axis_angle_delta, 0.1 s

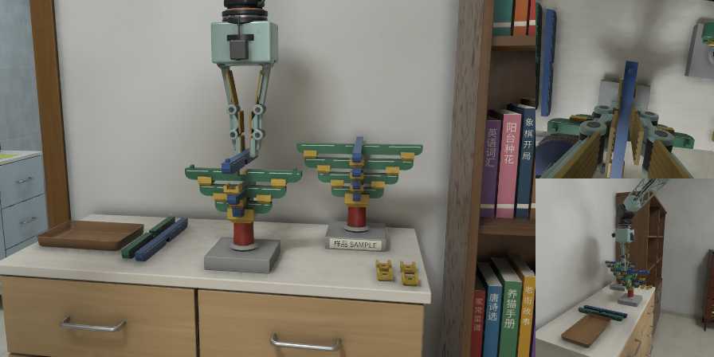R 816 -419 231, 0 0 -100, 0 -100 0, 15. Camera -260 -678 378, 96 19 -19, 20 -98 -1

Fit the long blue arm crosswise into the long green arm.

position: 0.0 -0.1 -0.9; rotation: -0.96 -0.26 -0.09 0.4; gripper: 0.0
